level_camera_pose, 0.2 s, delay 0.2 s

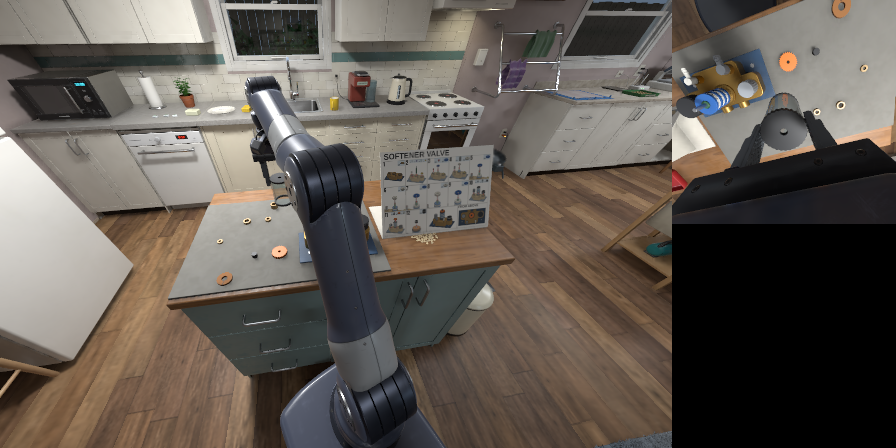R -164 346 577, 0 100 0, -99 0 -14, 57. Base. Camera 1499, 0 67 74, 100 0 0
R459587394500600500401500486057 B500500500

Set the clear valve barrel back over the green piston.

R488581390500600500401500486047
